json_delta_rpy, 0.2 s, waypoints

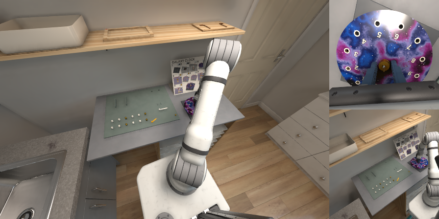R 462 -350 46, 1 -1 -100, -37 93 -1, 32. Base. Head -21 50. Camera -4 122 705, 60 -23 -76, -36 -93 0

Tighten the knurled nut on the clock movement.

{"arm": {"position": {"x": 0.0, "y": 0.3, "z": -0.1}, "rotation": {"roll": -0.4, "pitch": 0.3, "yaw": 27.7}}, "base": {"forward": 0.1, "left": 0.0, "turn_left": 0.0}}
